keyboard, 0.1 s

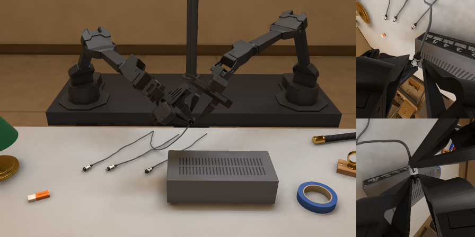R 38 536 923, 69 71 10, 71 -70 5, 13. L 52 531 949, -55 77 -33, 84 49 -24, 24. Camera 1516, 0 50 87, 100 0 0

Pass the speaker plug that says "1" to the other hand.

R> x5 L> a2 f2 s1
